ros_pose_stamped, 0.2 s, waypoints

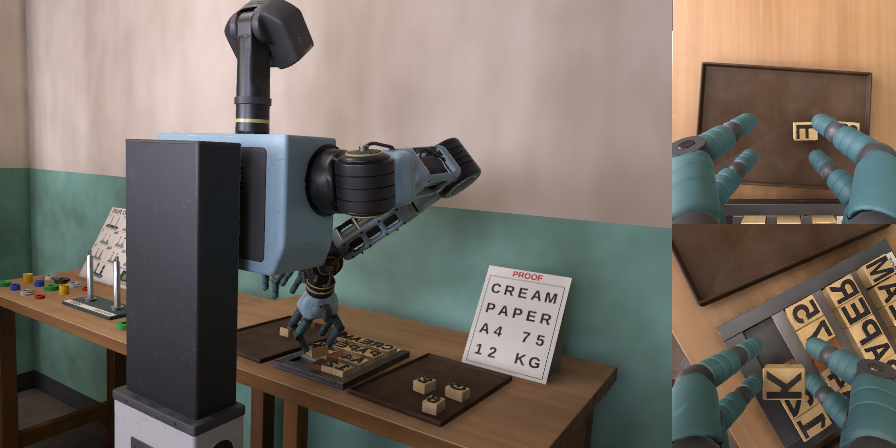R 281 24 72, 28 30 -91, 87 -49 11, 36, tips 19 -26 131, 19 26 131, -19 26 131, -19 -27 131. L 387 227 136, 1 38 -93, 100 -1 0, 46, tips 19 31 131, 19 -31 131, -19 -32 131, -19 32 131. Base. Camera -718 -772 484, 79 60 -12, 60 -80 4
right_pose: {position: {x: 0.2805, y: 0.0243, z: 0.0720}, orientation: {x: -0.838, y: -0.503, z: -0.203, w: 0.058}}
right_gripper: {position: 0.0359}
right_thumb: {thumb_x: 0.0186, thumb_y: -0.0257, thumb_z: 0.1312}
right_index: {index_x: 0.0186, index_y: 0.0263, index_z: 0.1308}
right_middle: {middle_x: -0.0186, middle_y: 0.0264, middle_z: 0.1309}
right_ring: {ring_x: -0.0186, ring_y: -0.0265, ring_z: 0.1312}
left_pose: {position: {x: 0.3871, y: 0.2272, z: 0.1365}, orientation: {x: -0.697, y: -0.691, z: -0.137, w: 0.134}}
left_gripper: {position: 0.0464}
left_thumb: {thumb_x: 0.0186, thumb_y: 0.0314, thumb_z: 0.1312}
left_index: {index_x: 0.0186, index_y: -0.0311, index_z: 0.1311}
left_middle: {middle_x: -0.0186, middle_y: -0.0317, middle_z: 0.1314}
left_ring: {ring_x: -0.0186, ring_y: 0.0315, ring_z: 0.1310}
base: {forward: 0.0000, left: 0.0000, turn_left: 0.000}

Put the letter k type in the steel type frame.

right_pose: {position: {x: 0.2762, y: 0.0485, z: 0.0692}, orientation: {x: -0.714, y: -0.667, z: -0.186, w: 0.101}}
right_gripper: {position: 0.0361}
right_thumb: {thumb_x: 0.0186, thumb_y: -0.0258, thumb_z: 0.1312}
right_index: {index_x: 0.0186, index_y: 0.0266, index_z: 0.1310}
right_middle: {middle_x: -0.0186, middle_y: 0.0221, middle_z: 0.1300}
right_ring: {ring_x: -0.0186, ring_y: -0.0215, ring_z: 0.1302}
left_pose: {position: {x: 0.3871, y: 0.2273, z: 0.1364}, orientation: {x: -0.697, y: -0.691, z: -0.137, w: 0.134}}
left_gripper: {position: 0.0469}
left_thumb: {thumb_x: 0.0186, thumb_y: 0.0317, thumb_z: 0.1313}
left_index: {index_x: 0.0186, index_y: -0.0315, index_z: 0.1312}
left_middle: {middle_x: -0.0186, middle_y: -0.0316, middle_z: 0.1315}
left_ring: {ring_x: -0.0186, ring_y: 0.0310, ring_z: 0.1314}
base: {forward: -0.0002, left: 0.0001, turn_left: 0.000}
